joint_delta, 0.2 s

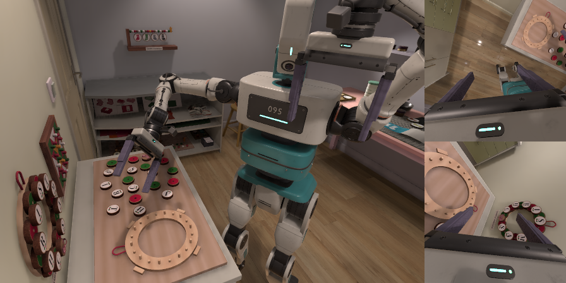R joints 17 86 -28 127 51 -30 -34, 524 -296 228, 79 32 -52, 58 -13 80, 128. L joints 160 24 -130 74 -32 108 -144, 395 195 536, 0 0 -100, 0 -100 0, 128. Torso joints 395. Base. Camera 905 262 745, -72 -49 -49, -57 82 4

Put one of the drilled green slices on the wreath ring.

R429510571498569389572500 L500500500502500499501500 B500500500
